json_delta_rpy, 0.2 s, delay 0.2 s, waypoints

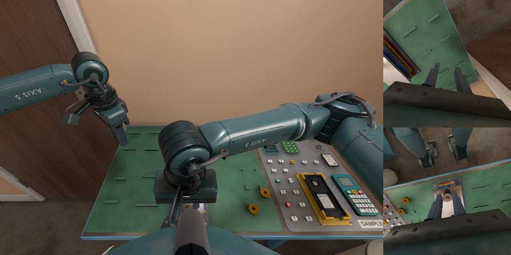R 264 9 115, 0 -1 -100, -1 100 -1, 23. L 452 215 146, 0 0 -100, 68 74 0, 37. Base. Head 0 43. Camera 112 0 504, 73 0 -68, 0 -100 0

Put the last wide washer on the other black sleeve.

{"right": {"position": {"x": 0.0, "y": 0.0, "z": -10.0}, "rotation": {"roll": 0.1, "pitch": -0.1, "yaw": 0.0}, "grip": 0.17}, "left": {"position": {"x": 0.5, "y": -0.6, "z": 0.3}, "rotation": {"roll": -0.2, "pitch": -0.1, "yaw": 0.7}}, "base": {"forward": -0.2, "left": 0.0, "turn_left": 0.0}, "head": {"pan": -0.7, "tilt": 0.0}}
